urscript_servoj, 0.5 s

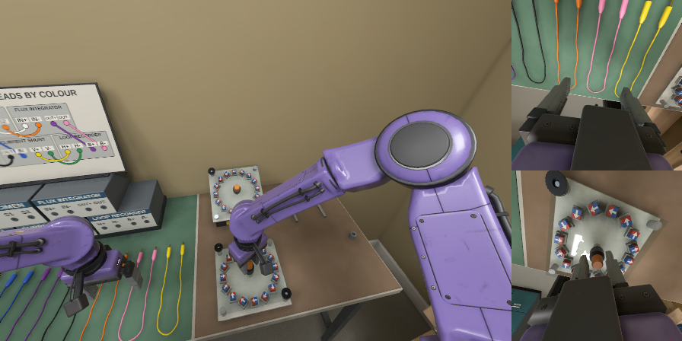R joints 131 9 39 111 -41 -51 51, 425 -56 75, 1 0 -100, 49 -87 0, 33. L joints 156 39 9 126 -42 -57 54, 409 280 122, 0 0 -100, 0 -100 0, 94. Torso joints 786. Base. Camera 134 -17 654, 77 -16 -62, -20 -98 0
servoj([2.2797, 0.1536, 0.6821, 1.9341, -0.7089, -0.8864, 0.8903]) # right
rq_move(164) # right
servoj([2.7313, 0.6750, 0.1644, 2.1924, -0.7394, -0.9887, 0.9393]) # left
rq_move(0) # left
set_torso([0.786])
set_base([0.000, 0.000, 0.0000])

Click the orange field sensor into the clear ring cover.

servoj([2.4088, 0.2774, 0.6467, 2.0100, -0.6227, -0.9610, 0.9045]) # right
rq_move(56) # right
servoj([2.7297, 0.6724, 0.1671, 2.1918, -0.7380, -0.9888, 0.9411]) # left
set_base([0.000, 0.000, 0.0001])
